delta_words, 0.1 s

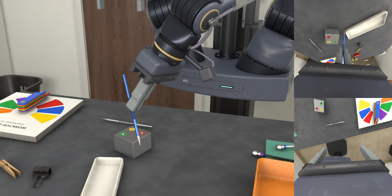R -72 117 930, 0 100 0, -88 0 47, 110. L -30 279 660, -51 85 11, -53 -22 -82, 4. Camera 411, -1 38 93, 100 2 0

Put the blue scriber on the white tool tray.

R right 0 L left 8 down 9 near 13 tipnear 7 cw 6 tipright 5 close 4
